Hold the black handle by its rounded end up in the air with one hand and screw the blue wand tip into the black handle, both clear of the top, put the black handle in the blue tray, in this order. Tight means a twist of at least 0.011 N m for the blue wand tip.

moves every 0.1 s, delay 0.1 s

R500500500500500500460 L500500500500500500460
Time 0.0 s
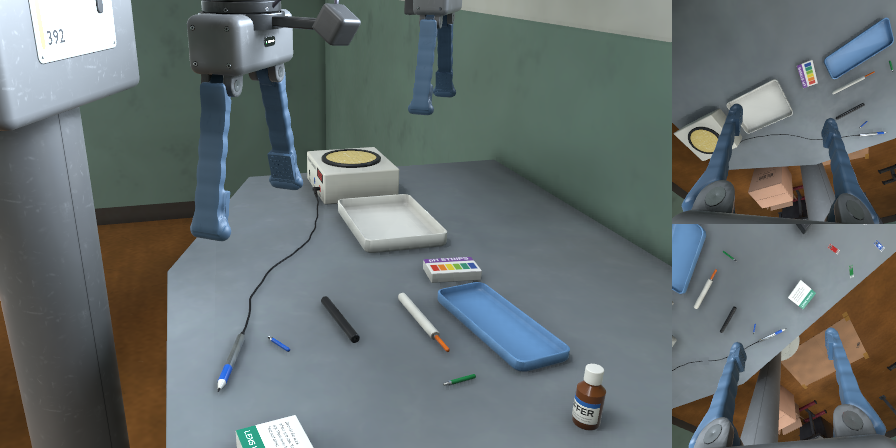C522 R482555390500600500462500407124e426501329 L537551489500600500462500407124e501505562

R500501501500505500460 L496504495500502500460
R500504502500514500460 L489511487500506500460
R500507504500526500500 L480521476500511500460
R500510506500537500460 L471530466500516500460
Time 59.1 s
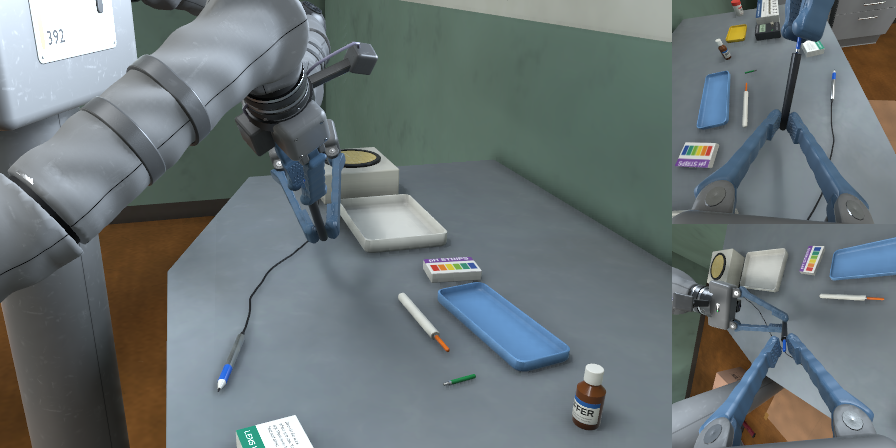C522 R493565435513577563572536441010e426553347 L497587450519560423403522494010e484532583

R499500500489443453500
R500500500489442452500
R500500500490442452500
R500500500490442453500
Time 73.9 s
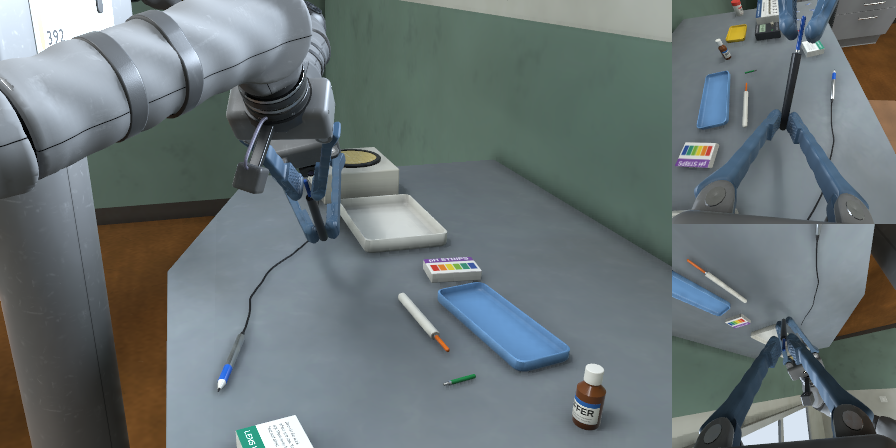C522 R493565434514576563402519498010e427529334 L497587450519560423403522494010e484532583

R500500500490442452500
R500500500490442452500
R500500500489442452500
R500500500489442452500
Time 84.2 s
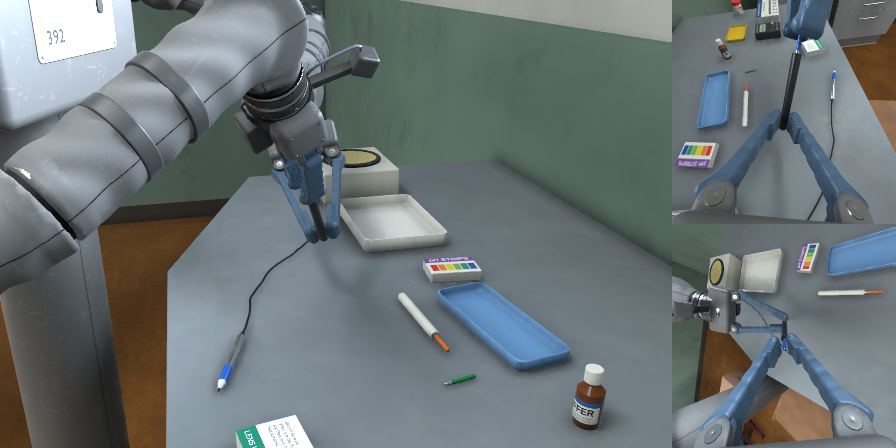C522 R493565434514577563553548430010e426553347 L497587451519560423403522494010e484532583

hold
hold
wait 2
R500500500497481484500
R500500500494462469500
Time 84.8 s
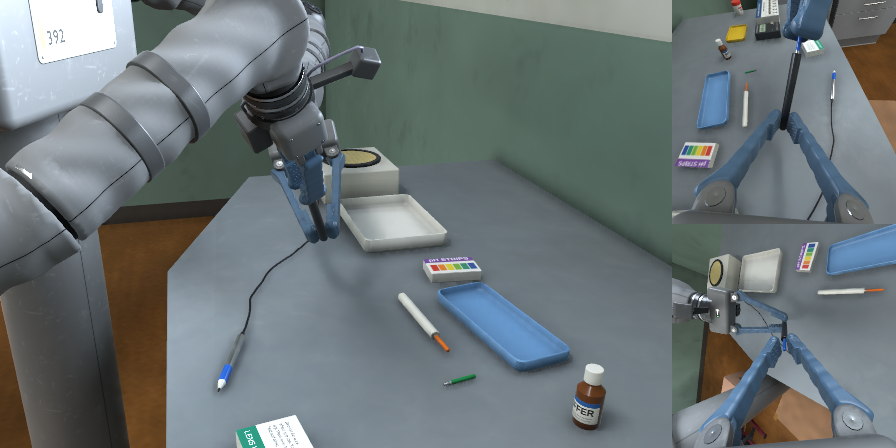C522 R493565434513577563553548430010e426553347 L497587450519560423403522494010e484532583

R500500500491447457500
R500500500489440452500
R500500500489438450500
R500499500489437449500
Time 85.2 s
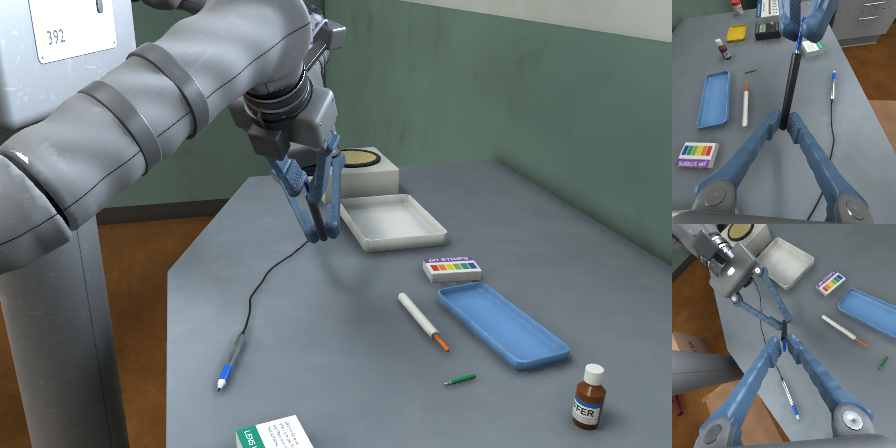C522 R493565435513577563598501478010e426546343 L497587450519560423403522494010e484532583

R500500499489438449500
R500500499489438449500
R500500500489437449500
R500499500489437448500
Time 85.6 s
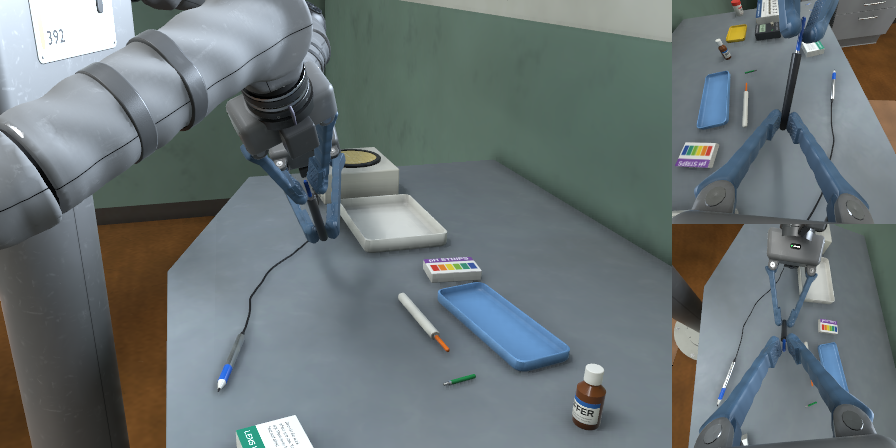C522 R493565434513577562575451545010e427540339 L497587450519560423403522494010e484532583

R500500500489437449500
R499500499489437449500
R500500500489437449500
R500500500489437449500
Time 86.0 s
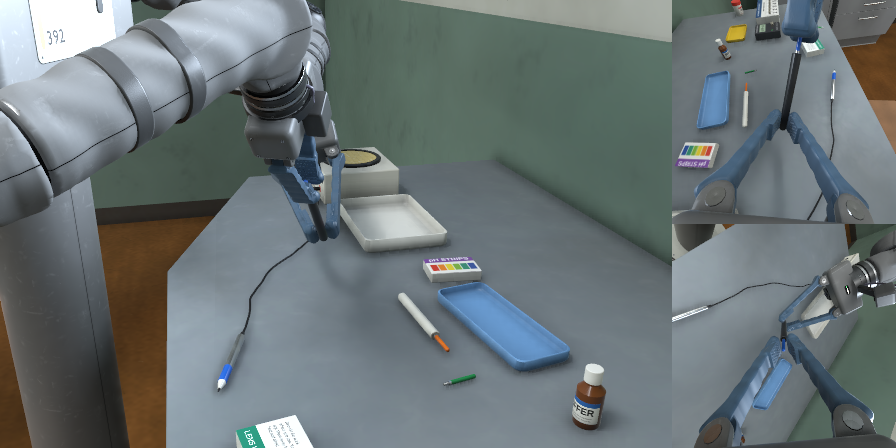C522 R493565434513577562496438578010e427535337 L497587450519560423403522494010e484532583

R500500500489437449500
R500500500489437449500
R500500500489437449500
R500500500489437448500
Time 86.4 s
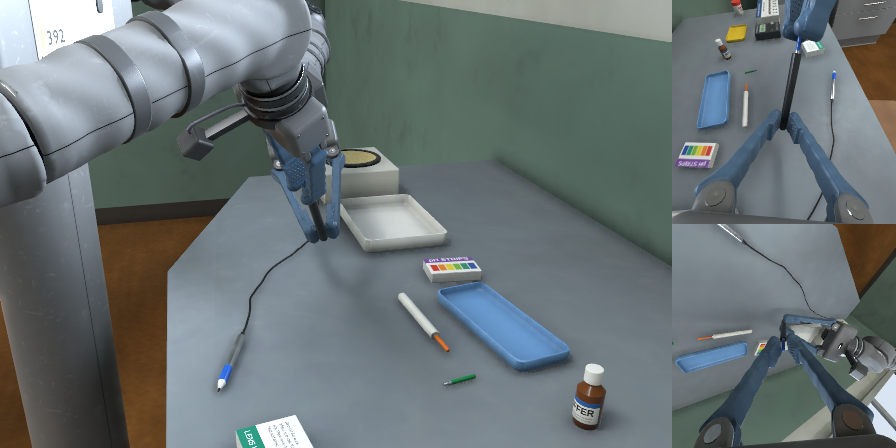C522 R493565435514577562428465559010e427532335 L497587450519560423403522494010e484532583

R500500500489437449500
R500500500489437449500
R501499500489437449500
R500500500489437449500
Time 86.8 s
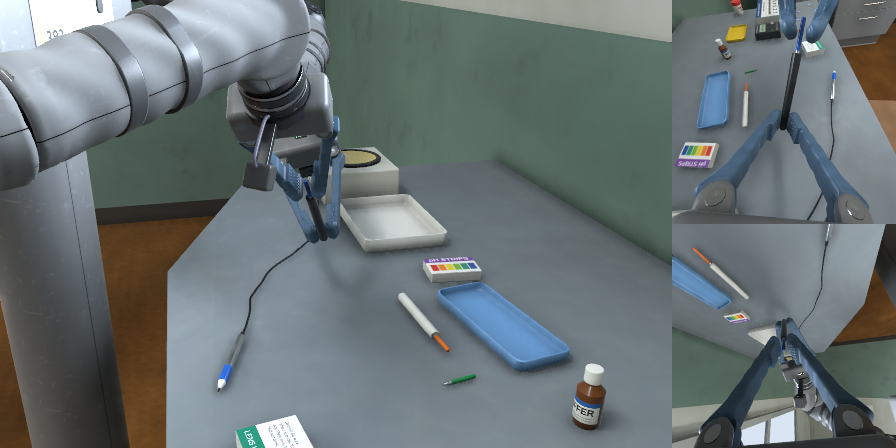C522 R493565435514577562402520498010e427529334 L497587450519560423403522494010e484532583

R500500499489437449500
R500500499489437449500
R500500500489437449500
R500500500489440451490
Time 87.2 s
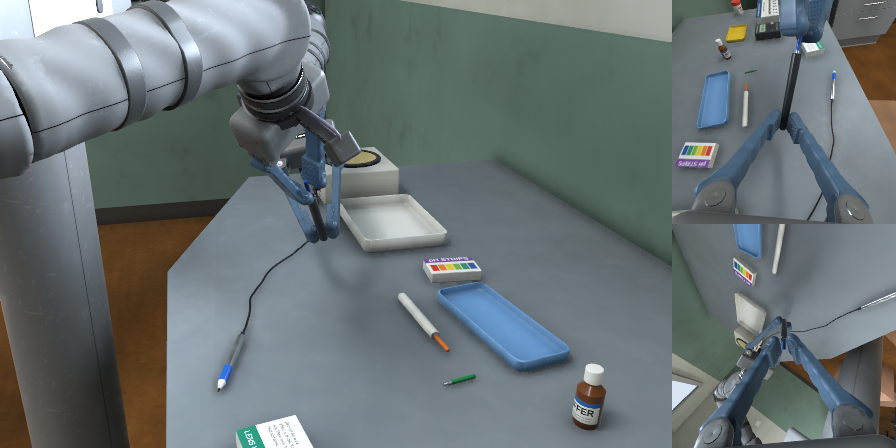C522 R493565434514577563450560438010e427526333 L497587450519560423403522494010e484532583

R500500500492455463500
R500500500496475479500
R500500500501505504500
R500500500505531526500
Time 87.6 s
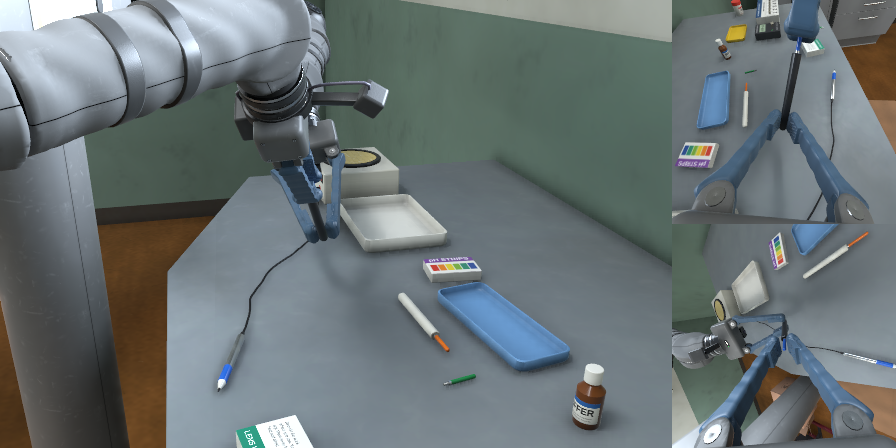C522 R493565434514576563503563423004e427524333 L497587450519560423403522494010e484532583

R500500500509549541500
R500500500510558547500
R500500500511561550500
R500500500511562551500
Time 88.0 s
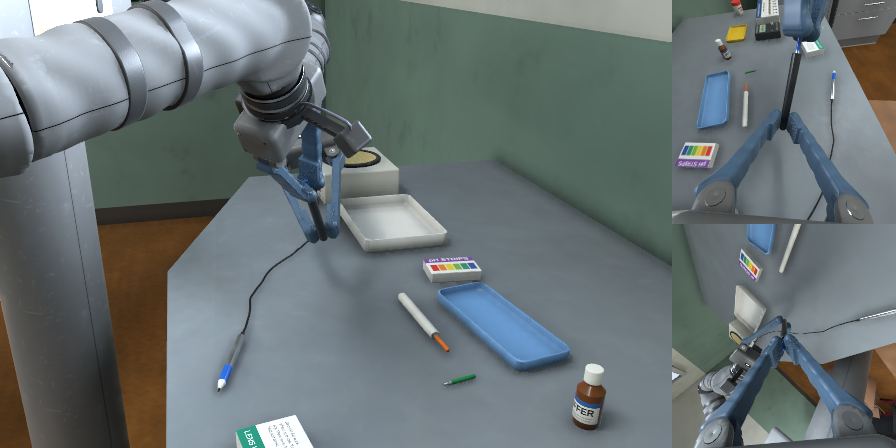C522 R493565434514577563435555447003e427526333 L497587450519560422403522494010e484532583

R500500500512563551500
R500500500512563551500
R500500500511563551500
R500500500511563551500
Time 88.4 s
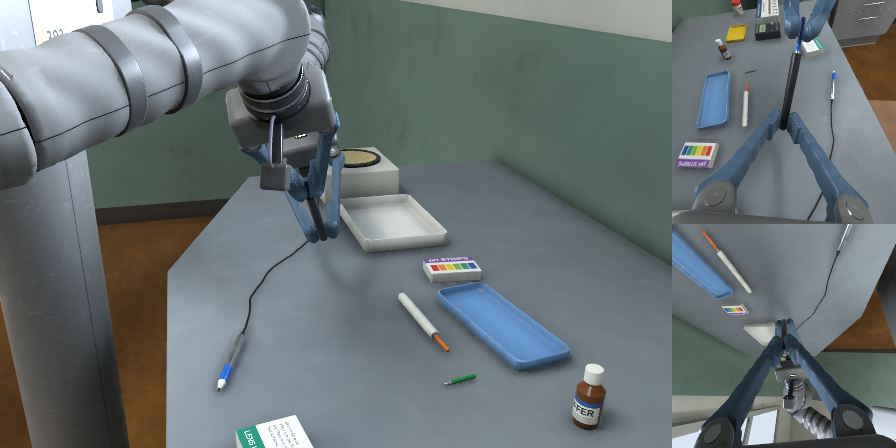C522 R493565434514577563401516503003e427528334 L496587450519560423403522494010e484532583

R500500500511563551500
R500500500512563551500
R500500500512563551500
R500500500512563551500
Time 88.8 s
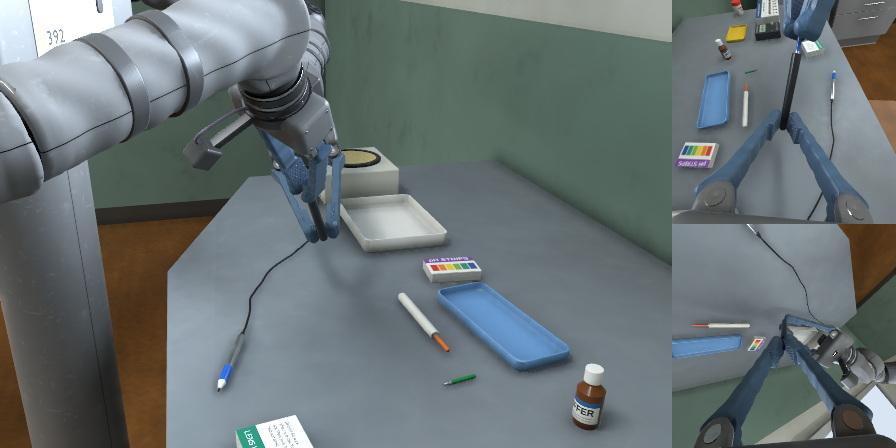C522 R493565434514577562432462563003e427531335 L497587450519560423403522494010e484532583

R500500500511562551500
R500500500511562551500
R500499500511563551500e499517508
R500500500512563551500
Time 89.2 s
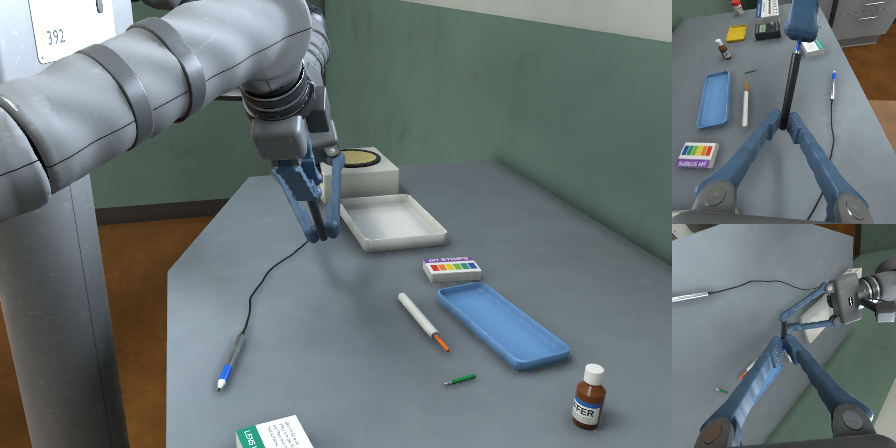C522 R493565434513577562524437574003e427537337 L497587450519560423403522494010e484532583

R500500500512563551500
R500500500512563551500
R500500500511563552500
R500499500511562552500
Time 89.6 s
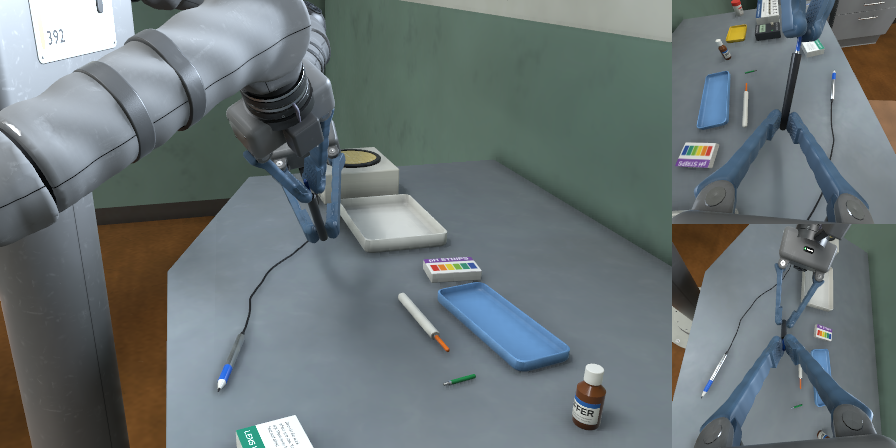C522 R493565434514577562585458533003e426541339 L497587450519560423403522494010e484532583

R500499500512562551500
R500500500512563551500
R500500500511563551500
R500500500511560549510
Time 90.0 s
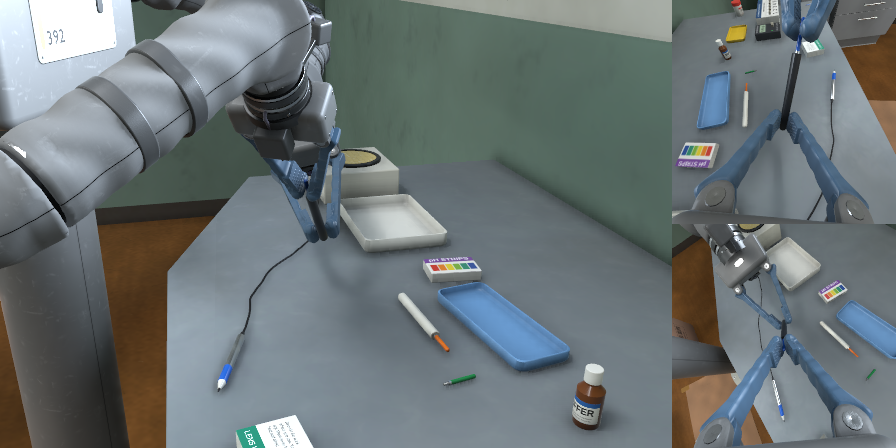C522 R493565434513577563593512466003e426547343 L497587450519560422403522494010e484532583

R500500500509545537504
R500500500505528523500
R500500500503514512500
R500500500501506505500
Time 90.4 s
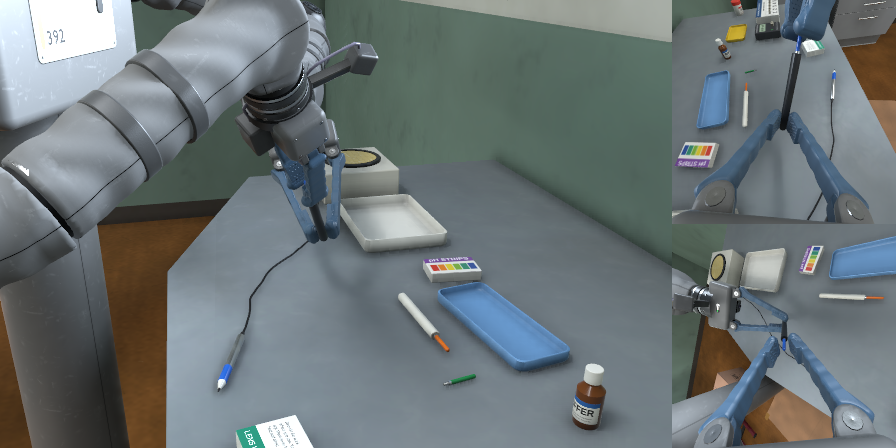C522 R493565434513577563555547431010e426552346 L497587451519560423403522494010e484532583

hold
hold
hold
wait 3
R500500500497481485500
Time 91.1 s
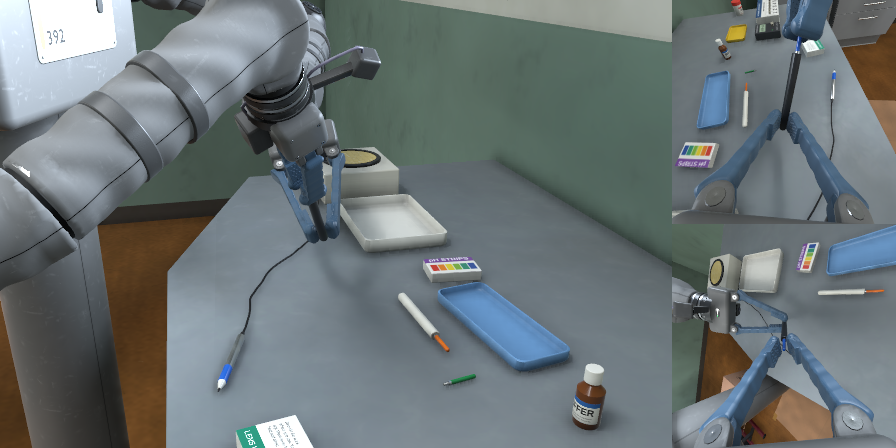C522 R493565434513577563553548430010e426552346 L497587450519560423403522494010e484532583

R500500500493463470500
R500500500491449458500
R500500500490443453500
R499500500489440451500
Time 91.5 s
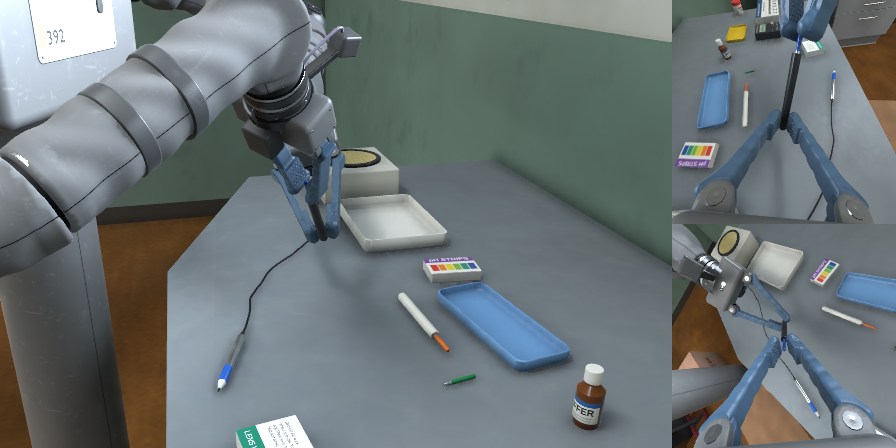C522 R493565434513577563591516461010e426547343 L497587450519560423403522494010e484532583

R499500500489439450500
R500499500489439450500
R500500500489439450500
R500500500489440450500
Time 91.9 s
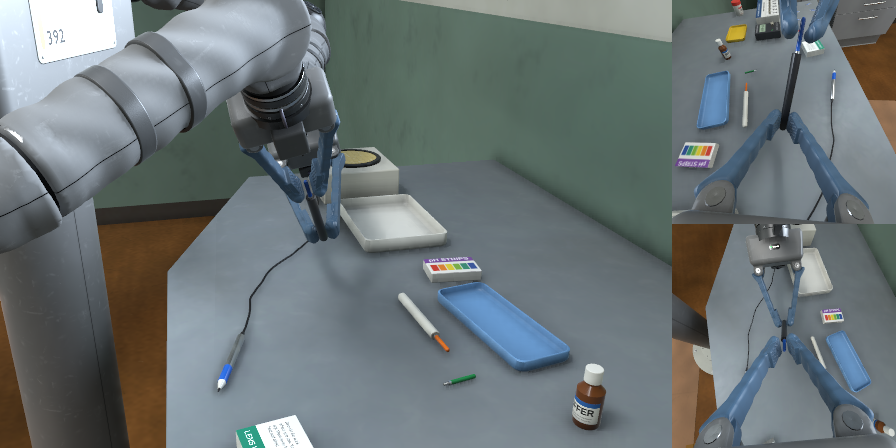C522 R493565434513577562589463527010e426541340 L497587450519560423403522494010e484532583

R500500500490442452490
R500500499493456464500
R500500499496475480500
R500500500501502502500
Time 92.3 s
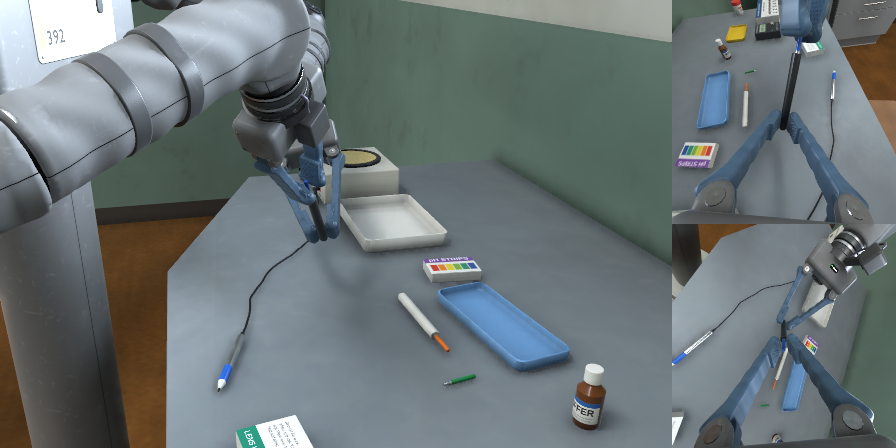C522 R493565434514577563545439565004e426538338 L497587450519560423403522494010e484532583

R500500500504526521500e500510505
R500500500507541534500e500514507
R500500500509549540500
R500500500509551542500
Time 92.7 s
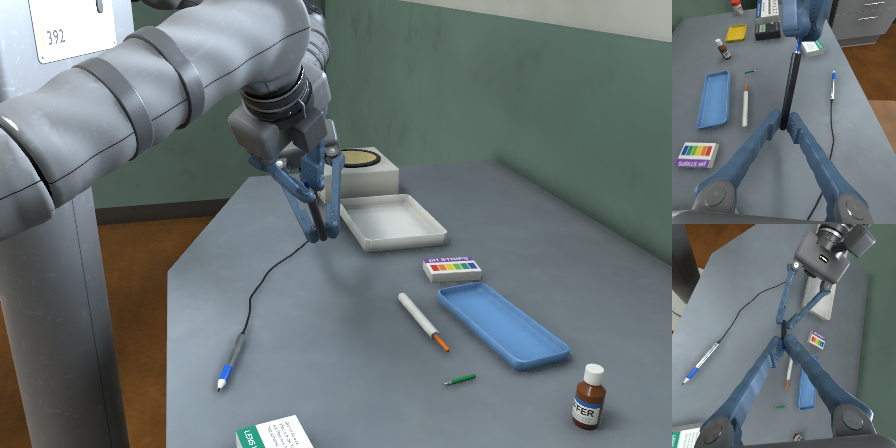C522 R493565434513577563571448548003e426540338 L496587450519560423403522494010e484532583

R500500500509552543500
R500500500509552543500
R500500500510553543500
R500500500510553543500
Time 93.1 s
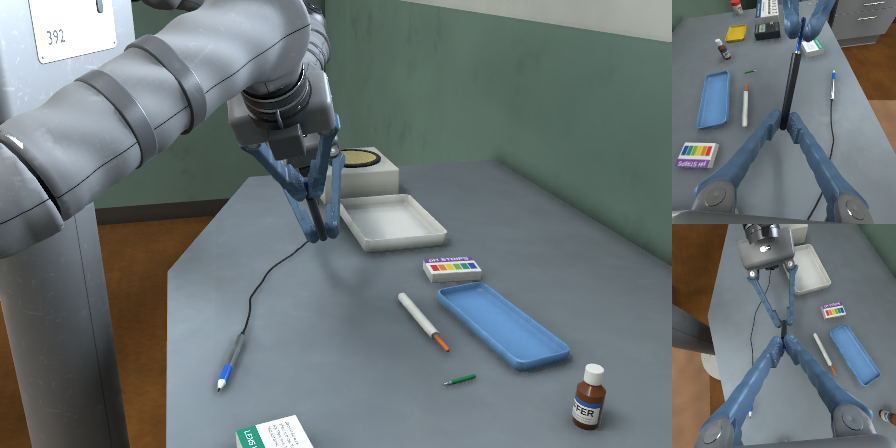C522 R493565434513577563599487495003e426544341 L496587450519560423403522494010e484532583

R500500500509552543500
R500500500508547539500
R500500500507541534500
R500500500506531525500
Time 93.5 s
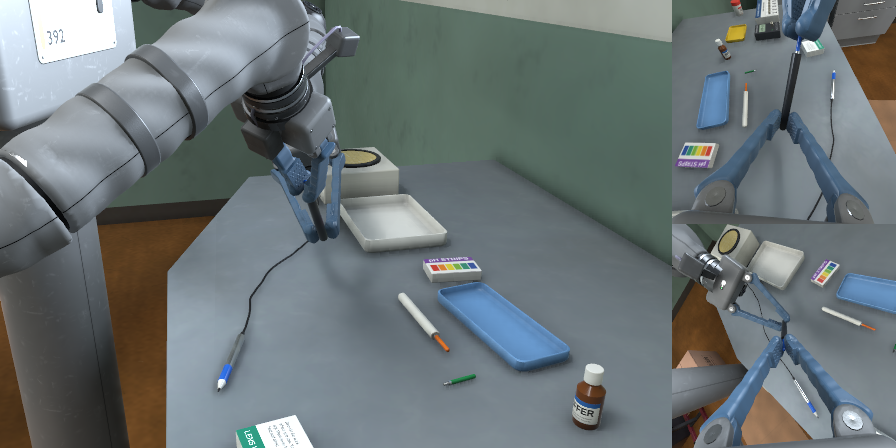C522 R493565434513577563573535441003e426550345 L497587450519560422403522494010e484532583

R500500500504521518500
R500500500503512510500 L500500500500499500500
hold
hold
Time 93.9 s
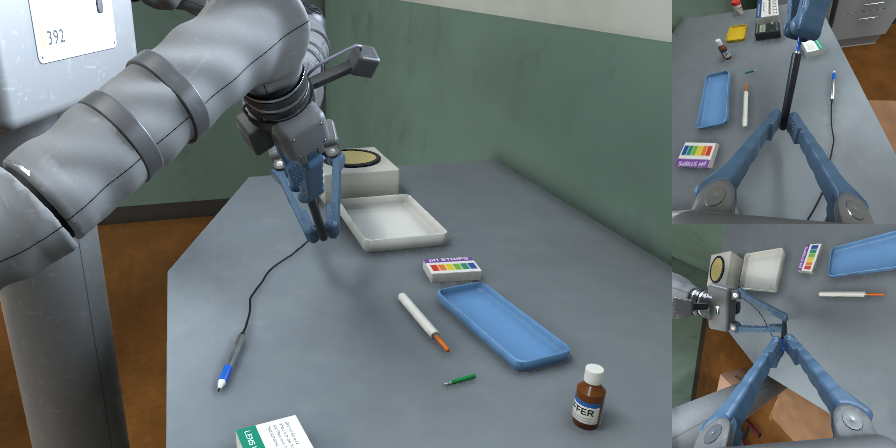C522 R493565434513577563555547431003e426552346 L497587450519560423403522494010e484532583

hold
hold
R500500500500501501518
R500500500500502502500
R500500500500503502500
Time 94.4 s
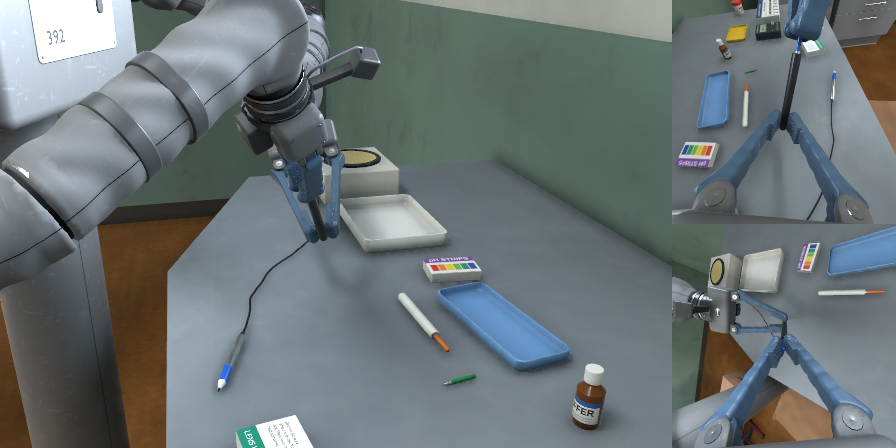C522 R493565434513576563553548430003e426552346 L497587450519560423403522493010e484532583

R500500500500503502500
R500499500501503502500
R500497498500502502516
R497487490500496498500
